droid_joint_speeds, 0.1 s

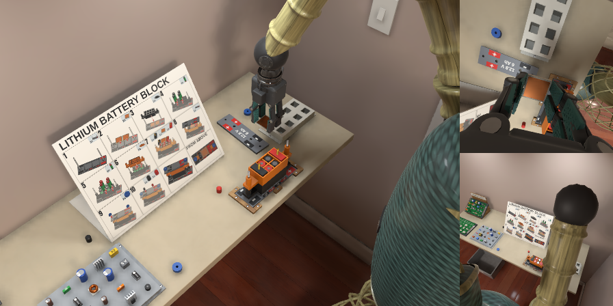R joints 153 5 -4 128 -9 -24 110, 573 -275 979, 0 -1 -100, -95 31 -1, 45. Torso joints 643. Camera 238 683 1964, 28 -60 -75, -91 -42 0

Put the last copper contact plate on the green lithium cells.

[0.26, -0.29, 0.28, 0.24, 0.29, 0.00, 0.22, 0.70, 0.000]
